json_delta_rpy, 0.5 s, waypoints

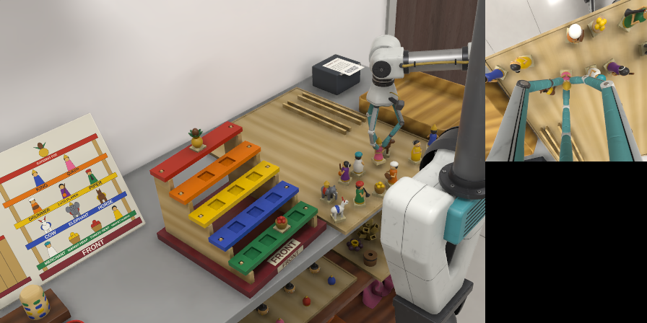R 452 -504 89, 0 0 -100, 79 61 1, 14, tips 0 -12 199, 12 7 199, -11 7 199. Base. Camera -304 687 1028, 62 -54 -57, -70 -71 -9

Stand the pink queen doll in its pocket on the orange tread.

{"arm": {"position": {"x": 4.5, "y": 11.4, "z": 71.1}, "grip": 0.00, "thumb": {"thumb_x": 0.0, "thumb_y": 5.7, "thumb_z": -1.7}, "index": {"index_x": -8.4, "index_y": -5.4, "index_z": -3.3}, "middle": {"middle_x": 7.8, "middle_y": -4.5, "middle_z": -3.1}}, "base": {"forward": 0.0, "left": -0.1, "turn_left": 0.0}}
